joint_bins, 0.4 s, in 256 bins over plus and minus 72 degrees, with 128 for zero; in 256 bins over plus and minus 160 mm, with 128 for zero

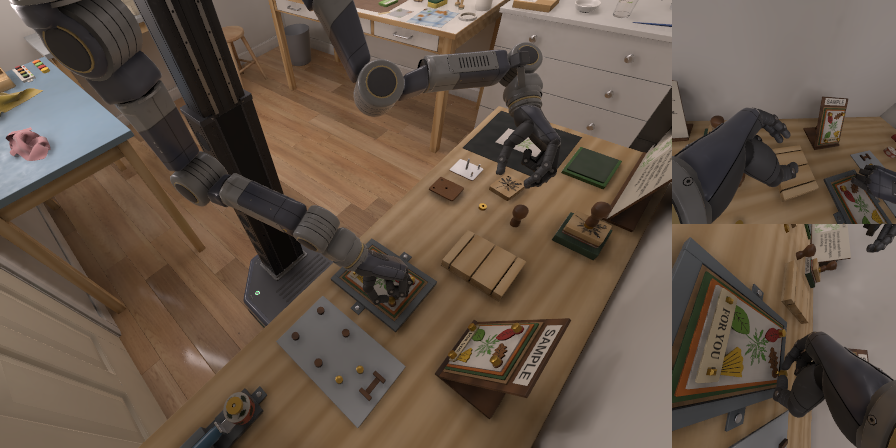R joints -34 10 20 75 9 -38 -64, 538 -62 830, 47 -27 -84, 49 87 -1, 3, tips 17 33 107, 19 58 108, 7 45 64, -10 42 58, -22 42 52. L joints -6 50 71 63 14 -95 -32, 596 242 1000, 1 -80 -60, -100 -1 0, 40, tips 15 -20 124, 24 -74 126, 7 -75 126, -10 -40 66, -22 -39 60. Torso joints 701. Base. Camera 723 -316 1484, -50 39 -77, 71 70 -11

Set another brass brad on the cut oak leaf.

127 128 128 127 127 129 129 0 128 128 128 128 128 128 128 128 128 128 128 128 128 128 128 128 128 128 128 128 128 128 106 128 128 128 128 128 128 128 128 128 128 128 128 128 128 128 128 128 128 128
